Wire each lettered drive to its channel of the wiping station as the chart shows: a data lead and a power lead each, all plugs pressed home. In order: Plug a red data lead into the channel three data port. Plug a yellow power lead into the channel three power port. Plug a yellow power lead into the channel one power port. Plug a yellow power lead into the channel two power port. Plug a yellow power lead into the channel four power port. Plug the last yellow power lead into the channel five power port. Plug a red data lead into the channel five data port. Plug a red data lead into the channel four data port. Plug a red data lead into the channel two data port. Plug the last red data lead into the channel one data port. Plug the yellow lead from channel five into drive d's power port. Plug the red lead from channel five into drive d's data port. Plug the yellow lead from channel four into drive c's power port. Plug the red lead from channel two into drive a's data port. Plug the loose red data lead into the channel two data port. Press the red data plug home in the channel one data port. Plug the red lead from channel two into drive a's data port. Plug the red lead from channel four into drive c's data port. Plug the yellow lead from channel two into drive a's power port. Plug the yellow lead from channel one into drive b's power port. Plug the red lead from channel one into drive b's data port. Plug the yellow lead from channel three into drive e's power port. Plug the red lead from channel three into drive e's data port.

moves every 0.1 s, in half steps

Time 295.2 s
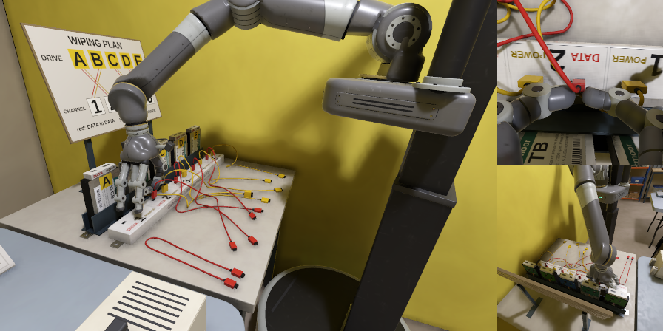C523 R434594413515599497471501404007t500482660i530599674m500512661r470599674e495463439

R499504498
R498506501
R498506501
R498508501
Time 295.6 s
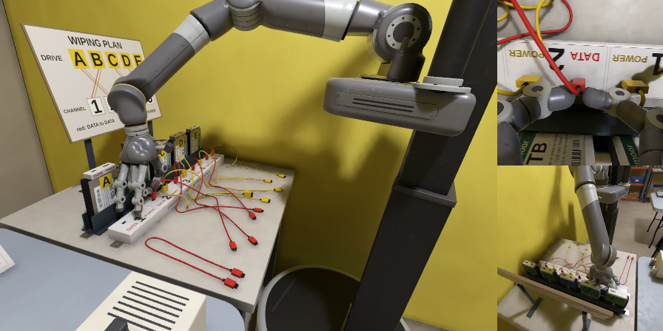C523 R433595413515599497471501404007t500483660i530599674m500513661r470599674e495464439

R500508500
R499510498
hold
hold
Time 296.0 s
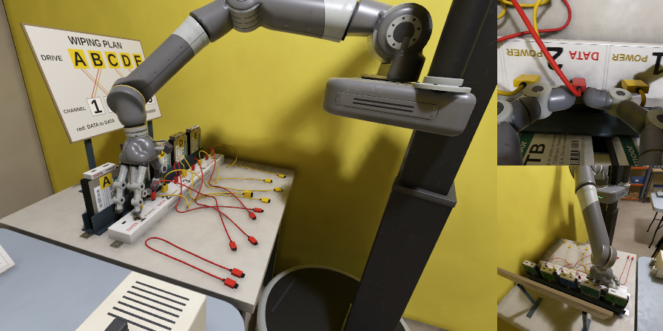C523 R433595413515599497471501404007t500483659i530599674m500513661r470599674e495465439

hold
R502508499t500509495i500503498m500488493r500503499
R502510499t500512493m500482489
R500514500t500514492i500499500m500478487r500499500
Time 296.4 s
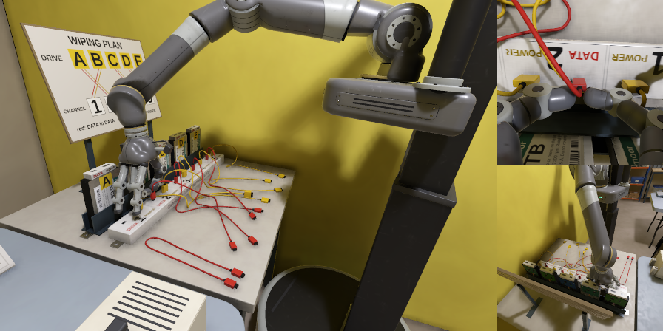C523 R433595413515599497471501404007t500483659i530601673m500514661r470602673e495465439

R500516500i500497502r500496502
R504520499i500495503r500495502
R504522499t500514492r500496502
hold
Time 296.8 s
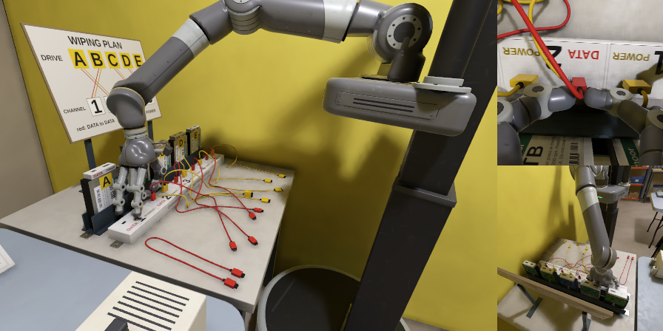C523 R432597413515599497471501404007t500483659i530596676m500514661r470596675e495466438

hold
hold
R504506499
R501500497i500499500m500478487
